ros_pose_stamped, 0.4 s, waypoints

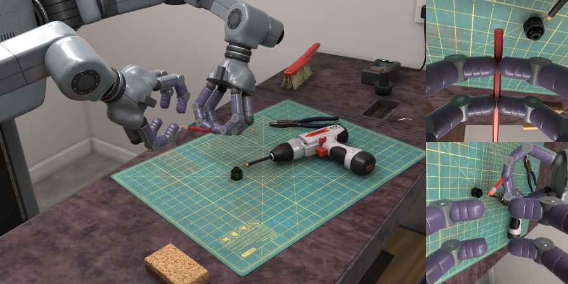R 587 97 211, 0 77 -64, 0 64 77, 21, tips 22 -20 156, 22 20 156, -22 20 156, -22 -20 156. L 575 247 101, -1 -48 -88, 100 -3 1, 0, tips 22 10 155, 22 -10 156, -22 -10 156, -22 10 156. Camera 1253 -571 654, -57 67 -47, 78 62 -6
right_pose: {position: {x: 0.5869, y: 0.0972, z: 0.2114}, orientation: {x: 0.000, y: 0.906, z: 0.424, w: 0.000}}
right_gripper: {position: 0.0206}
right_thumb: {thumb_x: 0.0221, thumb_y: -0.0200, thumb_z: 0.1556}
right_index: {index_x: 0.0221, index_y: 0.0197, index_z: 0.1560}
right_middle: {middle_x: -0.0221, middle_y: 0.0197, middle_z: 0.1560}
right_ring: {ring_x: -0.0221, ring_y: -0.0198, ring_z: 0.1558}
left_pose: {position: {x: 0.5750, y: 0.2470, z: 0.1011}, orientation: {x: 0.694, y: 0.675, z: -0.176, w: 0.176}}
left_gripper: {position: 0.0000}
left_thumb: {thumb_x: 0.0221, thumb_y: 0.0096, thumb_z: 0.1553}
left_index: {index_x: 0.0221, index_y: -0.0096, index_z: 0.1557}
left_middle: {middle_x: -0.0221, middle_y: -0.0096, middle_z: 0.1561}
left_ring: {ring_x: -0.0221, ring_y: 0.0099, ring_z: 0.1562}

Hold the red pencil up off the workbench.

right_pose: {position: {x: 0.5822, y: 0.1465, z: 0.1874}, orientation: {x: 0.000, y: 0.887, z: 0.463, w: -0.001}}
right_thumb: {thumb_x: 0.0221, thumb_y: -0.0203, thumb_z: 0.1550}
right_index: {index_x: 0.0221, index_y: 0.0200, index_z: 0.1561}
right_middle: {middle_x: -0.0221, middle_y: 0.0200, middle_z: 0.1561}
right_ring: {ring_x: -0.0221, ring_y: -0.0201, ring_z: 0.1560}
left_pose: {position: {x: 0.5594, y: 0.2566, z: 0.1004}, orientation: {x: 0.674, y: 0.674, z: -0.214, w: 0.212}}
left_thumb: {thumb_x: 0.0221, thumb_y: 0.0006, thumb_z: 0.1493}
left_index: {index_x: 0.0221, index_y: 0.0064, index_z: 0.1447}
left_middle: {middle_x: -0.0221, middle_y: 0.0074, middle_z: 0.1451}
left_ring: {ring_x: -0.0221, ring_y: -0.0081, ring_z: 0.1452}
